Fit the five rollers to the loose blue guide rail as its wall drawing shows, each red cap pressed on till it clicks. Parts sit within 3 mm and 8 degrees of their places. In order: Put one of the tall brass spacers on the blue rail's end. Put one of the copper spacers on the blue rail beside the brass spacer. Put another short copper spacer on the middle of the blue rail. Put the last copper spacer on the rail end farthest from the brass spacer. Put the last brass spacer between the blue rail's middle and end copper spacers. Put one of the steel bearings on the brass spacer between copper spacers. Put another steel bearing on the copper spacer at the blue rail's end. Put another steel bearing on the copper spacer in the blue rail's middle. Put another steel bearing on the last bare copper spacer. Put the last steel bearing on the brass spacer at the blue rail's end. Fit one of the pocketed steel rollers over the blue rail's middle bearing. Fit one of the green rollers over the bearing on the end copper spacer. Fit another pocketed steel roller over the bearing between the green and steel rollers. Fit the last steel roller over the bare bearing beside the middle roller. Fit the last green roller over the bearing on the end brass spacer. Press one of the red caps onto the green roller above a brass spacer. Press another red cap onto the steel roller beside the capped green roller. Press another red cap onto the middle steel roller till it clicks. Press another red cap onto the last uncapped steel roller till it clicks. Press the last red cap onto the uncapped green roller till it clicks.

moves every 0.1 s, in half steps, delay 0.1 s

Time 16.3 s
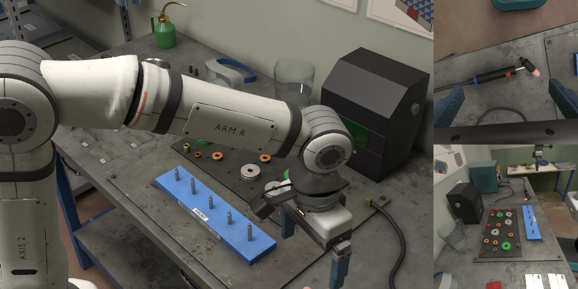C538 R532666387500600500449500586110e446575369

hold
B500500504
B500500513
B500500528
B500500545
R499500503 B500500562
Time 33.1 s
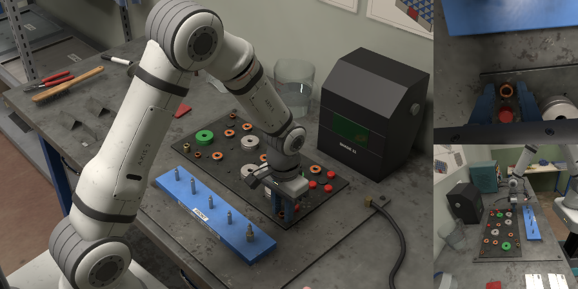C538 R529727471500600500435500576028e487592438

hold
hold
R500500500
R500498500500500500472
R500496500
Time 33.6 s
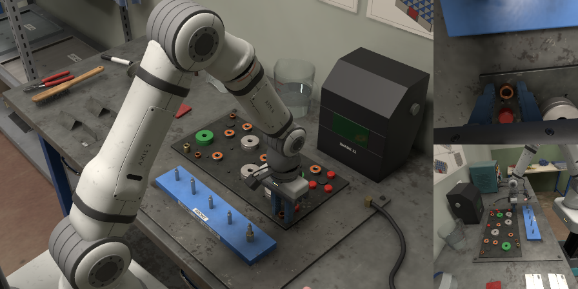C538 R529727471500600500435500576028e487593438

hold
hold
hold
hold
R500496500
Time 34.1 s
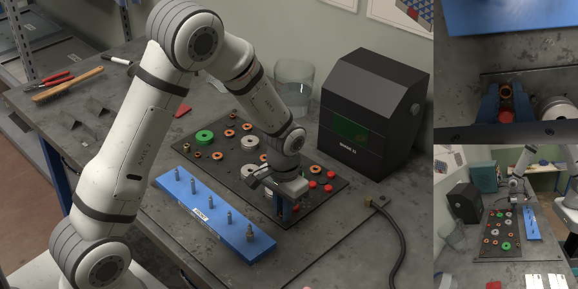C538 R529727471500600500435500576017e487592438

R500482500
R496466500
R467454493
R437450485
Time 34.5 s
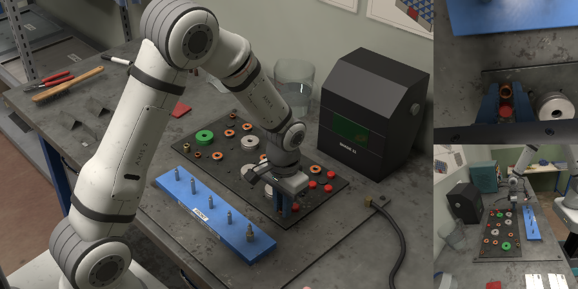C538 R527721471500600500435500576017e483589435

R418452480
R413456479
R413460479
R414466481
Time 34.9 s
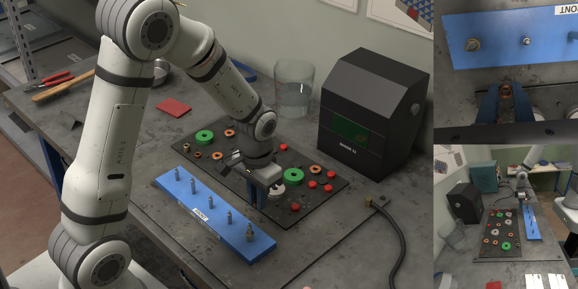C538 R510712467500600500435500576017e468581427

R428476484
R448490487
R474498495
R491500499
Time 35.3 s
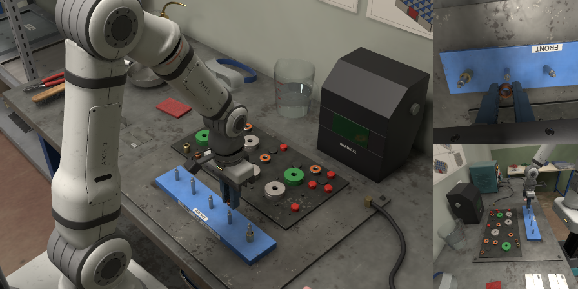C538 R499709464500600500435500576017e459578422

hold
hold
R499518498
R499534498
R500540500
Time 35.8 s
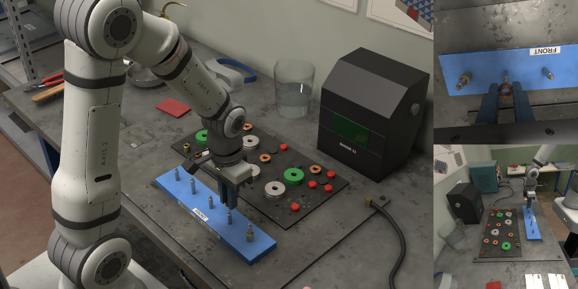C538 R499710464500600500435500576017e460578423

R501532502
R500528500
R500530500
R500532500
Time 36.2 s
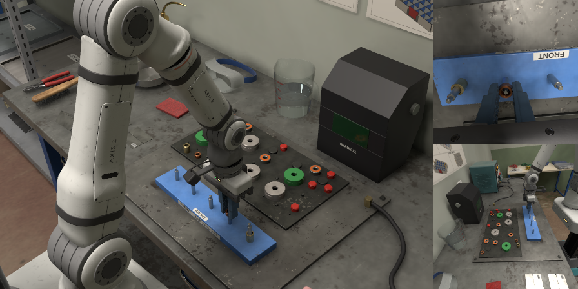C538 R499718464500600500435500576017e466581429

R500530500
R500524500
R499518498
hold
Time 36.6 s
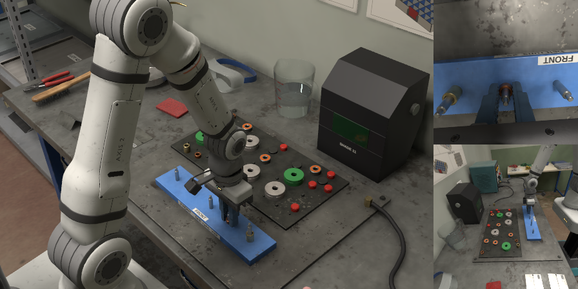C538 R499724464500600500435500576017e469583433

hold
R500500500
hold
hold
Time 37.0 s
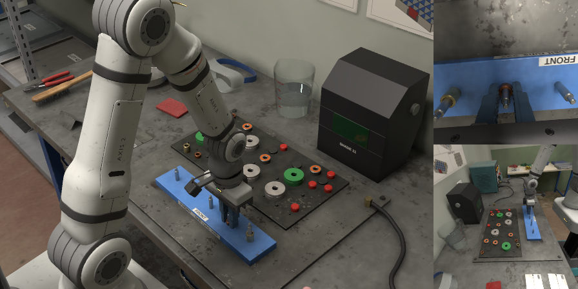C538 R499724464500600500435500576017e469583433

hold
R500500500500500500511
hold
hold
hold
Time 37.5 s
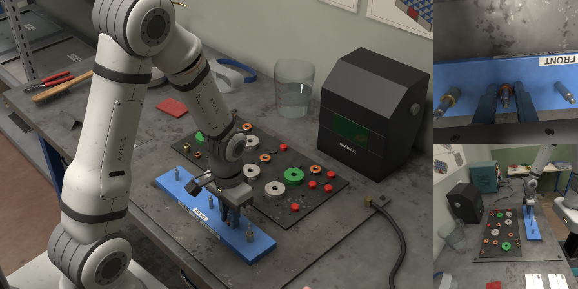C538 R499724464500600500435500576028e469583433

R500498500
R499484498
R499464498
R500436504
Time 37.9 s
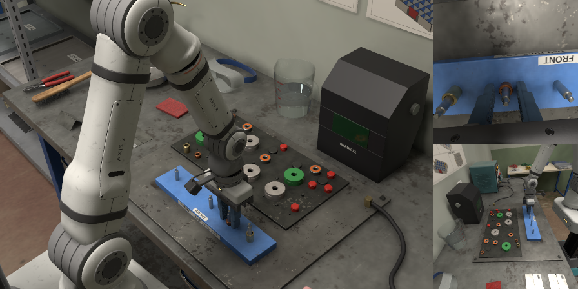C538 R499721464500600500435500576028e467581430

R500414513
R502420544
R502444580
R504472607
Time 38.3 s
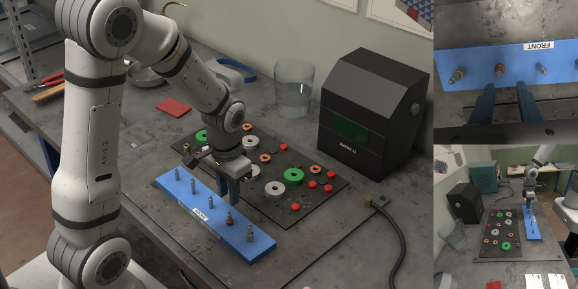C538 R499706472500600500435500576028e459578425

R503488616
R502498614
R502502614
R502508614
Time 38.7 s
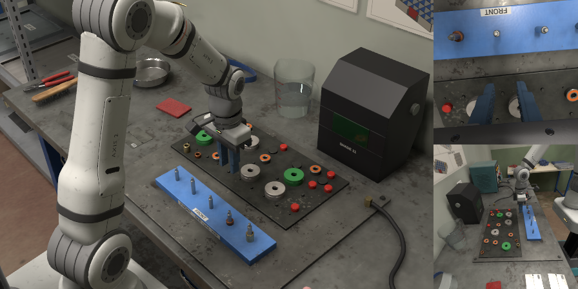C538 R499705496500600499435501576028e463583438

R502510614
R502512614
R504512614
R504514614
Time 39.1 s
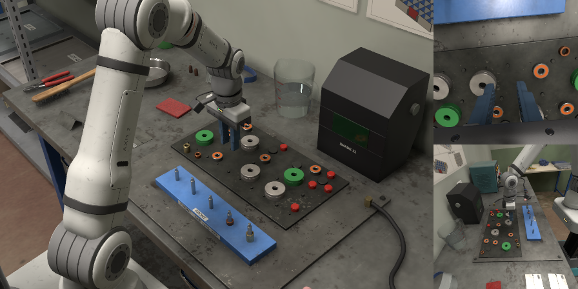C538 R500707519500600499435501576028e467592453

R502516613
R502518613
R502520613
R503520612
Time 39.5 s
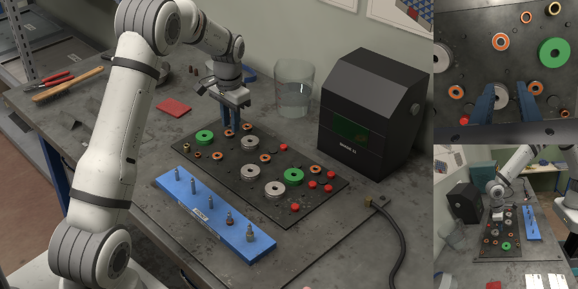C538 R501711542500600499435500576028e470604469

R503522612
R503524612
R502526608
R501524589
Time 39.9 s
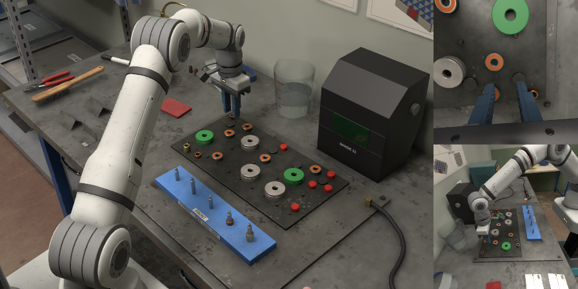C538 R501715565500600499435500576028e471623484

R504520567
R501512538
R501506515
hold
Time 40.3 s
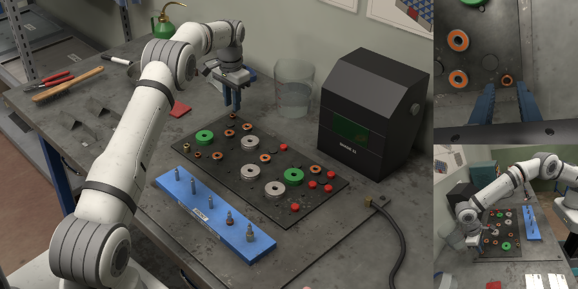C538 R501719574500600499435500576028e472634490

hold
hold
R500520500
R500540500
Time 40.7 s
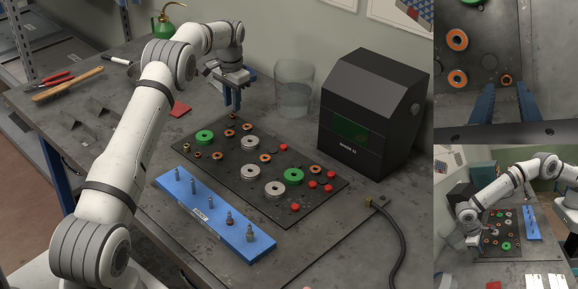C538 R501718574500600500435500576028e472634489

R500544500
R501532502
R500516500
R500508500
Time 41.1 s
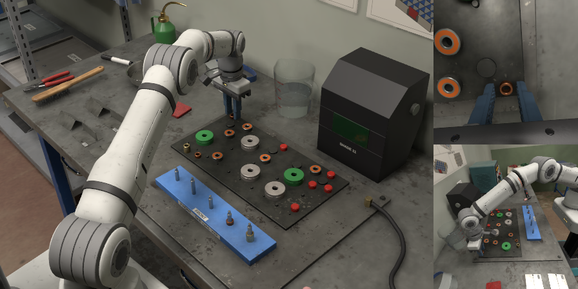C538 R502726574500600500435500576028e473638491

hold
R499500498500502500472
hold
hold
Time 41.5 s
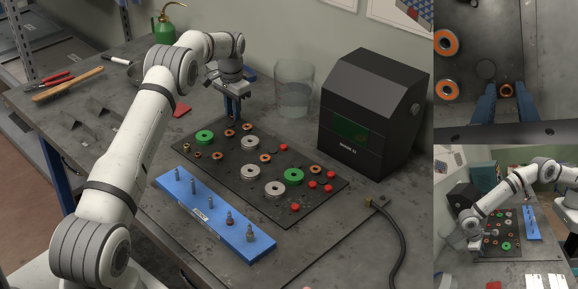C538 R501727574500600500436500577020e473638491

hold
R500496500
R500478500
R500458494
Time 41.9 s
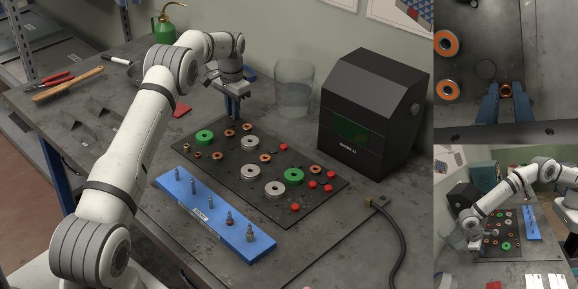C538 R501726574500600500436500577016e473638491

R495448463
R489454425
R486462399
R484472389
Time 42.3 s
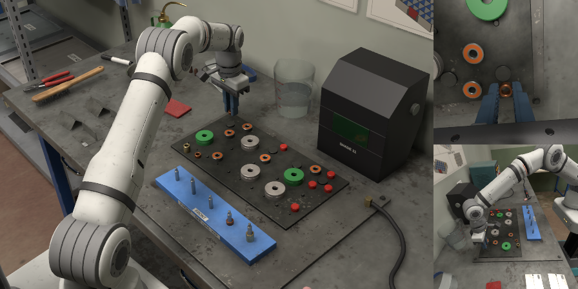C538 R500716562500600501436500577016e471619482

R483480385
R483482385
R484482384
R484484384
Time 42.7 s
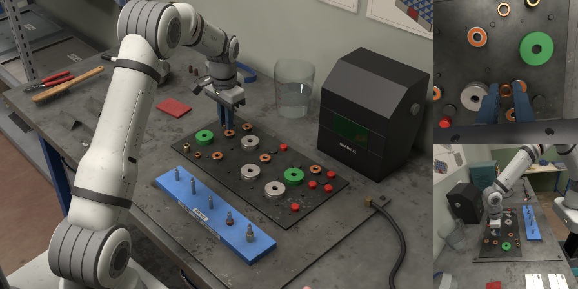C538 R496713538500600501436500577016e468601467

R484488384
R483488385
R483488385
R483488385
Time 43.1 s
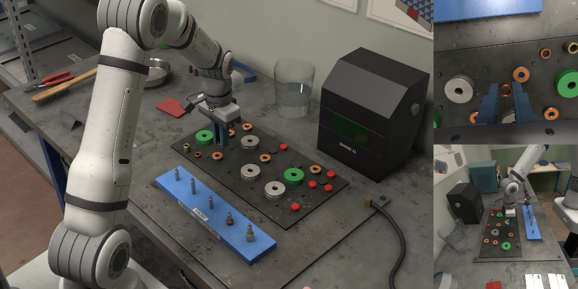C538 R493710515500600501436500577016e464589452

R484490384
R485492386
R485494386
R485496390
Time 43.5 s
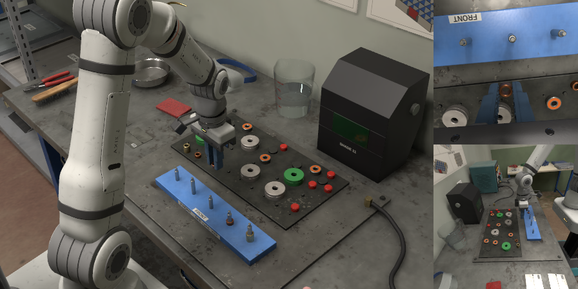C538 R490709492500600500436500577016e459581436

R487500409
R491504435
R494504468
R498502488
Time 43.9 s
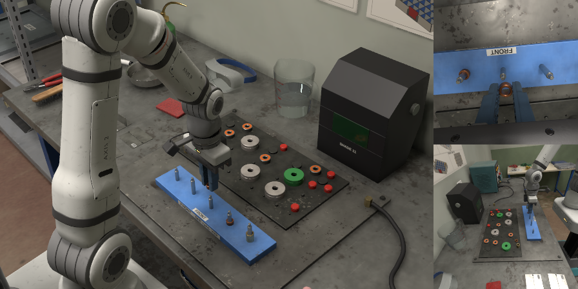C538 R488709477500600500436500577016e456578427

hold
hold
R502516499
R502534499
R502540499
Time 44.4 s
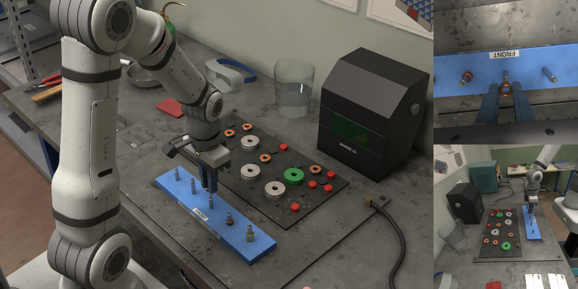C538 R488710477500600500436500577016e457578428

R500532500
R500528500
R500530500
R502536499
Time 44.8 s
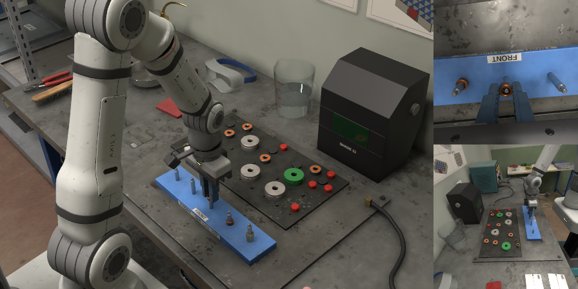C538 R488718477500600500436500577016e461581435

R502532499
R500524500
R500516500
R500508500
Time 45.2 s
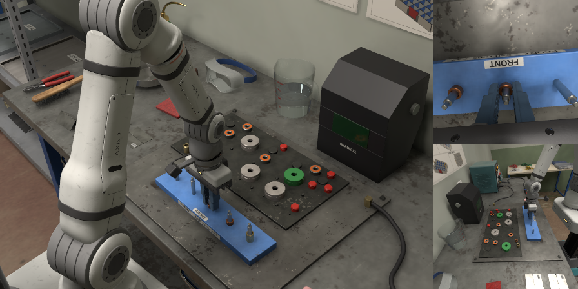C538 R488723477500600500436500577016e464583439

hold
hold
R500500500
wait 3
R500500500500500500512
hold
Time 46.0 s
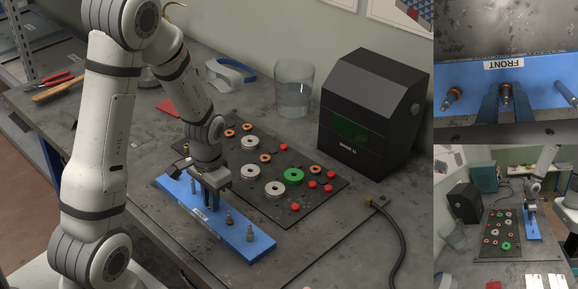C538 R488724477500600500436500577016e464584439

hold
hold
R500494500
R500484500500504500500
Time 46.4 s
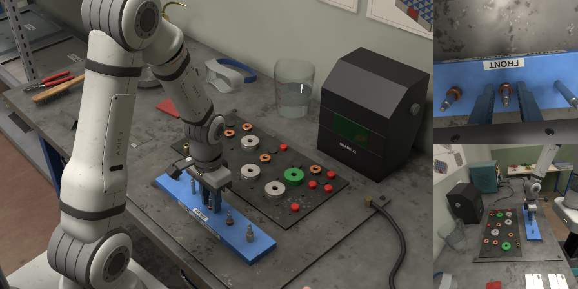C538 R488724477500600500436500577028e464583439

R500468500500512500500
R499448498500524500500
R500434504500532500500
R497436520500536500500
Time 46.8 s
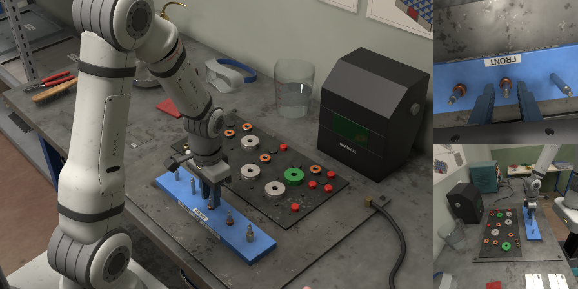C538 R488718477500600500443500582028e461581434

R492450541500536500500
R488472560500536500500
R486490571500536500500
R486502576500538500500
